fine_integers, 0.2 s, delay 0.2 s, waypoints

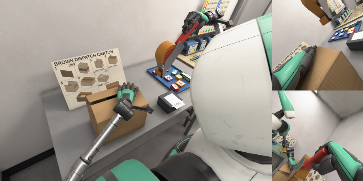R 463 -367 477, 4 76 -65, 0 65 76, 17, tips 17 27 125, 23 59 126, 6 60 125, -10 43 56, -22 41 51. L 465 -58 157, 33 -22 -92, -74 54 -39, 27, tips 52 -106 73, 28 -144 96, 4 -153 102, -18 -145 97, -39 -121 86. Base. Camera 48 226 692, 59 -46 -66, -56 -82 7
46252,-36745,47655,226,28243,12975,1711,1685,2737,12483,2343,5926,12563,585,5969,12531,-974,4307,5560,-2233,4148,5057,46493,-5837,15660,-13137,25859,-5235,2724,5203,-10610,7298,2850,-14391,9604,386,-15277,10231,-1767,-14535,9712,-3934,-12118,8582,0,0,0

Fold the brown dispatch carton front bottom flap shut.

46208,-36728,47843,253,28281,12967,178,1928,5377,11588,2189,4755,12094,530,4829,11963,-1006,4305,5604,-2143,4150,5083,46549,-5757,12864,-13183,25933,-5059,2753,5558,-10297,7565,2659,-13666,10466,374,-15285,10228,-1783,-14481,9790,-3938,-12186,8507,-16,36,1
